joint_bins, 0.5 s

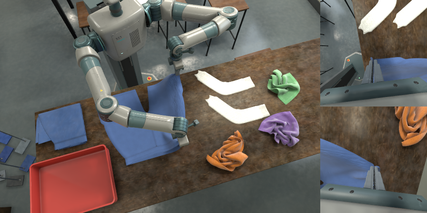R joints 96 15 -98 61 -80 83 -25, 763 -89 94, 3 7 -100, 94 -34 0, 3. L joints 100 36 -87 134 -79 95 -11, 426 144 148, 3 7 -100, 94 -34 1, 4. Torso joints 715. Base. Camera 961 -321 1238, -35 21 -91, 58 81 -4

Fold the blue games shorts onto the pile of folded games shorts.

136 148 133 150 132 130 131 5 152 95 138 114 157 134 149 0 129 128 128 128
